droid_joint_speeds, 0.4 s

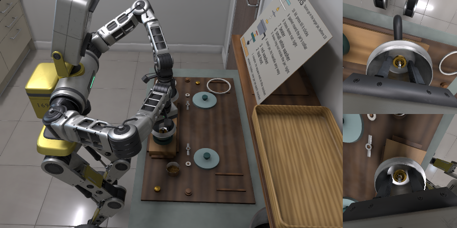R joints 107 32 -104 110 -78 81 -45, 395 -93 936, 0 0 -100, -87 -49 0, 42. L joints 121 28 -120 110 -68 69 71, 395 98 937, 0 0 -100, -1 100 0, 42. Torso joints 357. Base. Camera 453 -953 1880, -2 71 -70, 100 3 1

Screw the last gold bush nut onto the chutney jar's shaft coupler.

[-0.13, 0.03, 0.14, 0.00, -0.08, 0.10, -2.19, 0.62, 0.22, -0.13, -0.28, 0.00, 0.20, -0.23, 2.08, 0.61, 0.003, 0.000, 0.000, 0.000]
